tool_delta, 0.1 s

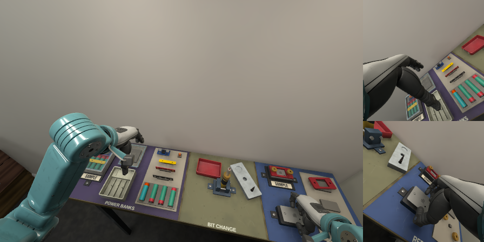R 377 586 158, 0 100 0, 18 0 98, 26, tips 16 19 106, 16 75 107, 7 44 66. L -152 409 283, 0 100 -1, -18 -1 -98, 96, tips 15 12 123, 21 -106 124, 4 -106 125. Base. Camera 1411, 0 69 73, 100 0 0

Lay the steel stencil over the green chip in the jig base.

R500500502500500500485t500503499i500497499m500500500 L500500500 B500500500
